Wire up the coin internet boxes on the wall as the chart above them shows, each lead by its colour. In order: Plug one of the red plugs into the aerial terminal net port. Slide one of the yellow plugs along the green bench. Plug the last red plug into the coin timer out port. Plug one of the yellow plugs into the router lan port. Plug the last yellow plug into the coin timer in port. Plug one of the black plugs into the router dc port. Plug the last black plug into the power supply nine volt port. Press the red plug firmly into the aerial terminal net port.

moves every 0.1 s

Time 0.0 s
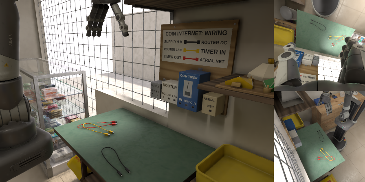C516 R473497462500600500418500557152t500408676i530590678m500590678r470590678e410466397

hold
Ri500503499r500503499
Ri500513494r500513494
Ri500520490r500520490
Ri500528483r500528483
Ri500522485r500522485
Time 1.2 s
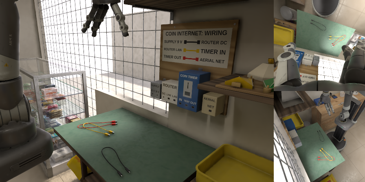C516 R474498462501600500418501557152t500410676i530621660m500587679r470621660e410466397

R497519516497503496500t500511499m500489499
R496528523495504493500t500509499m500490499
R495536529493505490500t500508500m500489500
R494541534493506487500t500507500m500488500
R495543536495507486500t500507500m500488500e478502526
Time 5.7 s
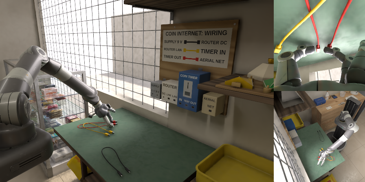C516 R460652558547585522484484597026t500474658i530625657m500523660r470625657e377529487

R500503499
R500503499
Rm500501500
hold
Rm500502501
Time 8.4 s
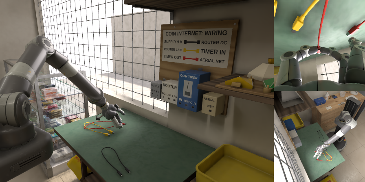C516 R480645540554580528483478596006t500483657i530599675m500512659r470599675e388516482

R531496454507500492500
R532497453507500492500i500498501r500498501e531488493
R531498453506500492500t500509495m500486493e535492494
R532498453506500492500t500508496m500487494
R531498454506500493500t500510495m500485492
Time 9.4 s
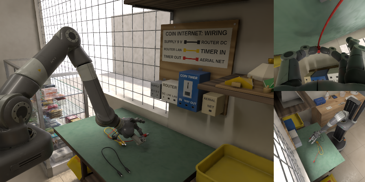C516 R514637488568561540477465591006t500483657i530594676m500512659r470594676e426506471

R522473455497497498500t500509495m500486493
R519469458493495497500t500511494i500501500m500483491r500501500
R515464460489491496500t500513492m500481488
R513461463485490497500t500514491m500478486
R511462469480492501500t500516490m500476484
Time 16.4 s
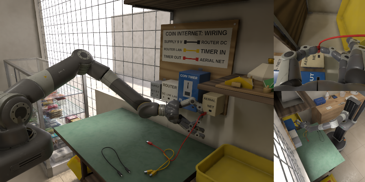C516 R581591456595500470500600499006t500483658i530594676m500512660r470594676e436533481

R501501502501500502500
R503501503503500504500
R503500504504500505500
R503501504504500505500
R503501504504500505500
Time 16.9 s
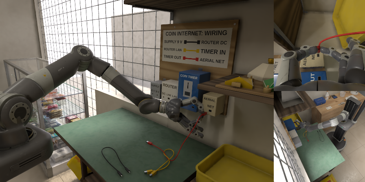C516 R583592458595509470493600505006t500483658i530594676m500512660r470594676e437528479

R503501504504500505500
R505500506
R507500507
R509500508
R509499507
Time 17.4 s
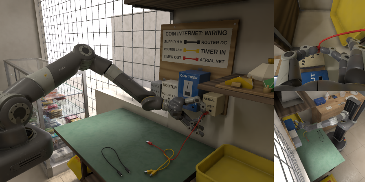C516 R586592462595513470489599508006t500483658i530594676m500512660r470594676e439526477

R507499506
R505500505
R505500504
R505500504
R504500503
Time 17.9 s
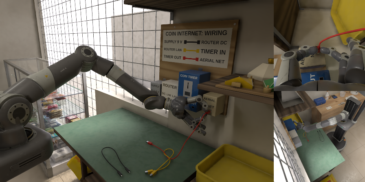C516 R589592464595513470489599508006t500483658i530594676m500512660r470594676e442528476

R502500503m500484490
R502500502t500511493m500481488
Rt500513492m500478486
Rt500515491m500476485
Rt500517489m500474482
R502500502t500518488m500471480
R502500503
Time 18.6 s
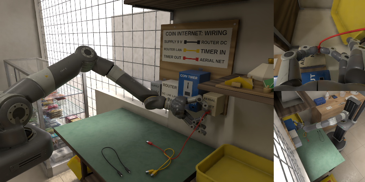C516 R589592464595513470489599508005t500483657i530594676m500512660r470594676e442528476

R503500504
R504500504
R505500505
R506500506
R507500507
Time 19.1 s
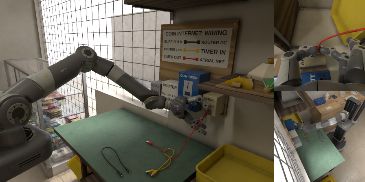C516 R590591464594512470490599508005t500484657i530594676m500512659r470594676e443529476

R509500508
R509500508
R510500509
R511500509
R511500509
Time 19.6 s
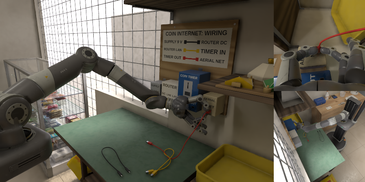C516 R591591465594512469490599508005t500484657i530594676m500513659r470594676e444530476

hold
hold
hold
hold
R507500509
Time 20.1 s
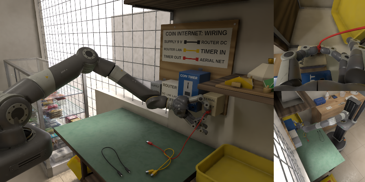C516 R592591466595512470490599508005t500484657i530594676m500512659r470594676e444530476

R508500510
R508500510
hold
R508500510
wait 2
R506500508t500509495m500484492
R503500506t500501500m500499500
R502500504t500499500m500501500
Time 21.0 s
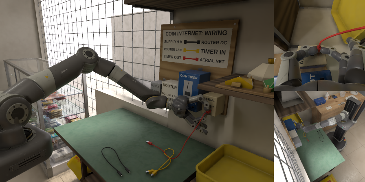C516 R591592466595512470489599508006t500483657i530594676m500513659r470594676e444530476

R501500502t500497500m500502500
R499500498t500496500m500503500
R498500497500500500500t500493501i500509496m500506500r500509496
R497500494499498498500t500495500i500519490m500507500r500519490
R496500492497497496500t500498500i500520488m500504500r500520488
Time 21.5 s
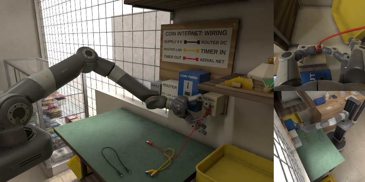C516 R591591466595511471490599507018t500477657i530603672m500519660r470603672e443530477

R495500493497496495500i500516489r500516489
R496500494497495495500t500500501i500513490r500513490
R496501493497495495500i500509493r500509493
R496501494497496496500i500506495r500506495
R498500496
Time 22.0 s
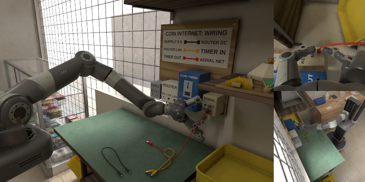C516 R589592462598502479498600501021t500477658i530623658m500521660r470623658e439535480

R499500499499499499500
hold
R500500500
Rt500505500m500496500
hold
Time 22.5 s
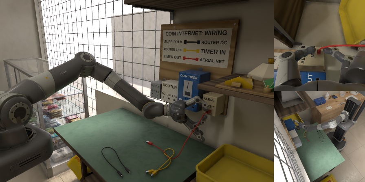C516 R589591462598501480499600500019t500477658i530624657m500520660r470624657e439535480

Rt500505500m500495501
Rt500504500m500495500
Rt500503500m500495500
Rt500503500m500497500
Rt500503498i500498501m500494497r500498501
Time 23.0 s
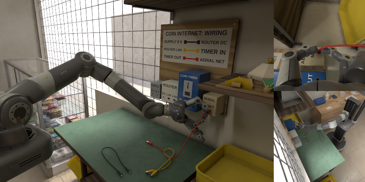C516 R589591462598501480499600500007t500483658i530624657m500513660r470624657e439535480

Rt500502500i500501500m500499500r500501500
Rt500503498i500499501m500495497r500499501
R501500499t500501500i500502499m500502501r500502499
R501499498
R502499499t500500501
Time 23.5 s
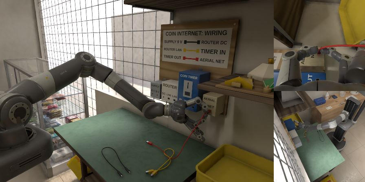C516 R589591461598501480499600500003t500485657i530625657m500512660r470625657e440535480

R502499501m500501501
R503500501m500501501
R503500502
R503500502m500499500
R504500504
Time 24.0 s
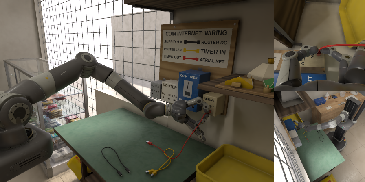C516 R590591461598501480499600500004t500485658i530625657m500513660r470625657e440536480

R505500505m500500501
R506499506t500500499
R507499508
R508499509t500501499
Rm500501502
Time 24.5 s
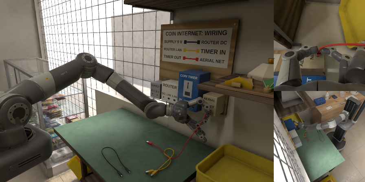C516 R591592461598501479499600500004t500485658i530625657m500512658r470625657e442537480

Rt500503499i500498501m500498501r500498501
Rt500505497i500495505m500494498r500495505
Rt500508496i500493506m500489496r500493506
Rt500508496i500492506m500489496r500492506
Ri500492506m500489496r500492506
Ri500492506m500489497r500492506
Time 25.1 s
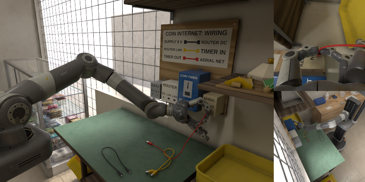C516 R592591462598501480499600500001t500487657i530615665m500511656r470615665e442537479

R502499507i500492505m500490497r500492505
R500499505t500506497i500492505m500491498r500492505
R499499505i500492505m500492498r500492505
R497499505t500505498i500492505m500493499r500492505
R497498505t500504498i500492504m500495499r500492504
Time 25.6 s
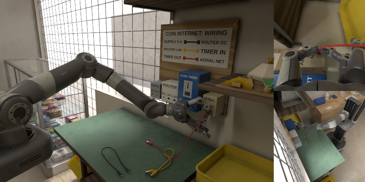C516 R591591462598501480499600500001t500486658i530603672m500510657r470603672e441536480

R498498505t500504498m500496500
R500498506t500503498m500498500
R502499507i500501499m500499501r500501499
R503499508t500502499i500505497r500505497
R505499510i500509495m500500502r500509495
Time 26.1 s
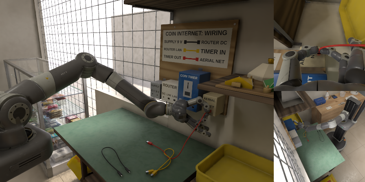C516 R591591462598501479499600500001t500486658i530599674m500511658r470599674e441536480

R506499511t500501499i500511494r500511494
R507499512i500511494r500511494
Rt500502499i500508495m500499502r500508495
Rt500503498i500502498m500497501r500502498
Rt500504498i500495503m500496501r500495503
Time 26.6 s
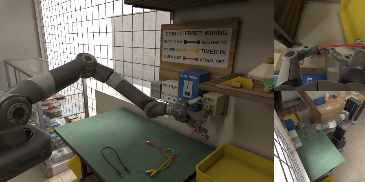C516 R591591462598501479499600500001t500486658i530612666m500511656r470612666e441537480

Rt500505498i500492505m500495500r500492505
Ri500492505r500492505
Ri500492505r500492505
Ri500493504r500493504
R504499511t500501499i500502499m500499502r500502499
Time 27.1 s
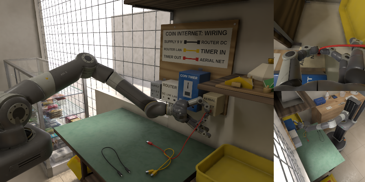C516 R591591462598501479499600500001t500486657i530601673m500511656r470601673e441537480

R501499509t500493500i500515490m500507503r500515490
R500499508t500488502i500523484m500512504r500523484
R499499506t500488502i500518487m500513504r500518487
R498500505t500493500i500511492m500514504r500511492
R499501502m500509503
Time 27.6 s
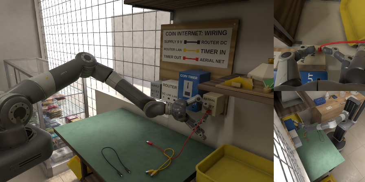C516 R590591465598501481499600500024t500475659i530623658m500522660r470623658e440536480

R499499497m500502500
R498499496m500498500
R492500498
R485500500i500502498r500502498
R478499502
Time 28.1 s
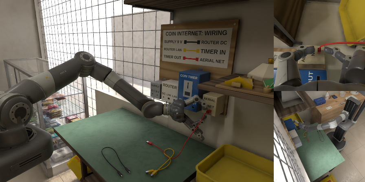C516 R588591463598501480499600500026t500474658i530623658m500524660r470623658e438535481

R472500503
R463500505
R455499506
R452499506498498506500
R455499505495496512500e468457490
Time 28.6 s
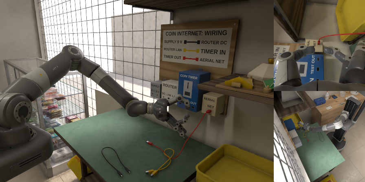C516 R565591466598504482495600499025t500474658i530623659m500523660r470623659e421526484

R464497500494493518500e478445477
R472498496493491523500
R477498493492490524500
R480497492492489524500
R483497491493489525500
